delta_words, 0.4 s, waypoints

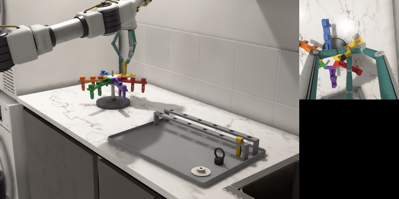R -103 408 1810, -5 100 6, 99 5 -14, 14, tips 0 -14 198, 10 6 199, -11 7 199. Base. Camera 588, 0 31 95, 100 0 0

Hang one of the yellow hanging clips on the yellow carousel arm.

R right 2 down 5 near 1 tipnear 1 ccw 2 tipright 2 close 14t500506498i495497498m508493496 B500500500
